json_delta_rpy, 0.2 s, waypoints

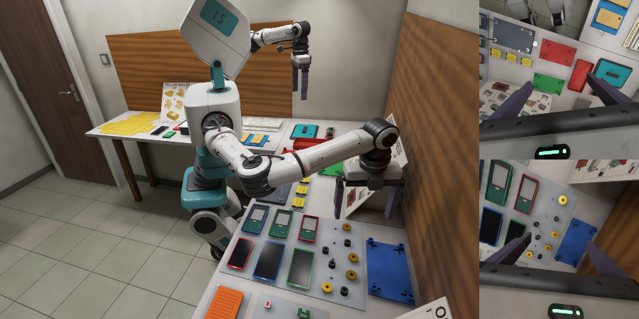R 440 -514 975, 1 5 -100, 98 -19 0, 128. L 429 102 1155, 0 0 -100, 0 100 0, 128. Base. Camera 88 -1057 1516, 3 87 -50, 99 -9 -9

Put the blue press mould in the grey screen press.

{"right": {"position": {"x": 4.8, "y": -3.9, "z": 3.0}, "rotation": {"roll": -2.1, "pitch": 0.7, "yaw": -1.5}}, "left": {"position": {"x": -0.3, "y": -0.3, "z": 0.5}}, "base": {"forward": -0.3, "left": 0.0, "turn_left": 0.0}}
